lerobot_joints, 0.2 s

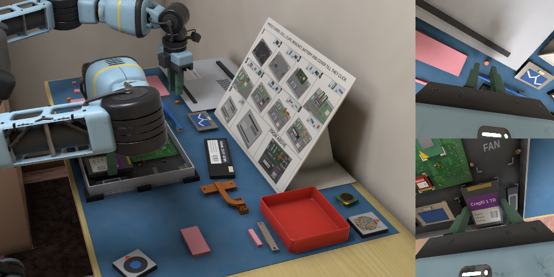R joints 131 21 -100 118 -85 80 -84, 388 -40 38, -1 0 -100, 1 -100 0, 69. L joints 124 34 -94 67 -87 89 50, 640 267 46, 0 1 -100, 27 -96 -1, 24. Torso joints 342. Base. Camera 229 -1154 734, 29 82 -50, 94 -33 1
{"right_j1.pos": 130.5, "right_j2.pos": 21.1, "right_j3.pos": -100.0, "right_j4.pos": 118.4, "right_j5.pos": -85.2, "right_j6.pos": 80.0, "right_j7.pos": -84.2, "right_grip.pos": 63, "left_j1.pos": 124.0, "left_j2.pos": 33.6, "left_j3.pos": -94.1, "left_j4.pos": 67.5, "left_j5.pos": -87.3, "left_j6.pos": 88.5, "left_j7.pos": 49.6, "left_grip.pos": 22, "t1.pos": 342.1, "forward.pos": 0.0, "left.pos": 0.0, "turn_left.pos": 0.0}

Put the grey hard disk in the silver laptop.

{"right_j1.pos": 129.5, "right_j2.pos": 21.1, "right_j3.pos": -100.8, "right_j4.pos": 118.4, "right_j5.pos": -86.7, "right_j6.pos": 79.3, "right_j7.pos": -84.0, "right_grip.pos": 54, "left_j1.pos": 124.0, "left_j2.pos": 33.6, "left_j3.pos": -94.1, "left_j4.pos": 67.5, "left_j5.pos": -87.3, "left_j6.pos": 88.5, "left_j7.pos": 49.6, "left_grip.pos": 22, "t1.pos": 342.1, "forward.pos": 0.0, "left.pos": 0.0, "turn_left.pos": 0.0}
